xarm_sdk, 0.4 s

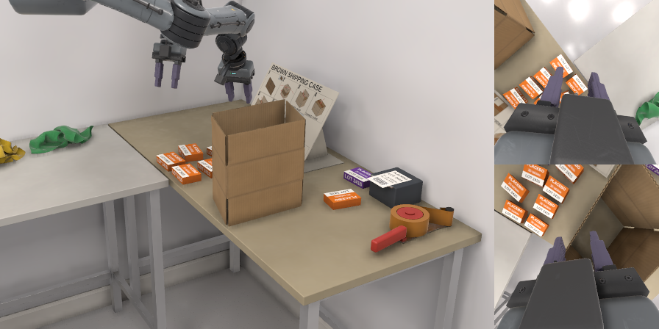R 456 149 322, 10 37 -92, 97 -26 0, 44. L 220 259 324, -9 -37 -92, -97 25 0, 44. Base. Camera 545 -1786 972, -3 91 -41, 100 4 1
right.set_servo_cartesian([455.8, 149.4, 322.5, -180.0, -22.4, 74.8])
right.set_gripper_position(401)
left.set_servo_cartesian([219.5, 258.7, 323.9, -179.8, -22.4, -104.4])
left.set_gripper_position(400)
base.move(0.0, 0.0, 0.0)

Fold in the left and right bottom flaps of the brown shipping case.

right.set_servo_cartesian([456.5, 149.1, 322.9, -180.0, -22.5, 74.8])
left.set_servo_cartesian([220.2, 258.4, 324.0, -179.8, -22.4, -104.4])
base.move(59.9, -76.8, 7.5)
